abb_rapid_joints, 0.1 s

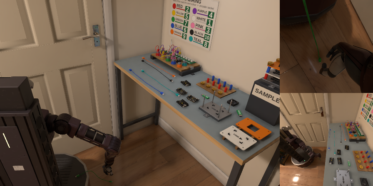R joints -11 63 -50 84 60 -28 -32, 167 -371 85, -34 -35 -87, 54 69 -48, 11, tips 15 22 91, 15 56 91, 6 36 62, -8 33 56, -18 33 50. Torso joints 165. Base. Camera -856 -541 1446, 85 -4 -53, -4 -100 1
MoveAbsJ [-10.7,62.7,-49.8,84.4,60.0,-28.2,-32.0], vmax, fine, tool0;
g_MoveTo 11.3;
Set_thumb [14.7,22.4,90.7];
Set_index [14.6,56.2,91.2];
Set_middle [5.5,36.5,62.0];
Set_ring [-8.3,33.5,55.7];
Set_little [-18.4,32.5,49.6];
Set_torso [165.4];
Set_base [0.0,0.0,0.0];

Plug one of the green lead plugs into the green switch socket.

MoveAbsJ [-10.5,61.9,-49.8,83.2,59.8,-28.0,-32.3], vmax, fine, tool0;
g_MoveTo 11.8;
Set_thumb [15.2,22.3,90.6];
Set_middle [5.6,36.5,62.0];
Set_ring [-8.4,33.5,55.8];
Set_little [-18.0,32.6,48.9];
Set_base [0.0,0.1,0.0];
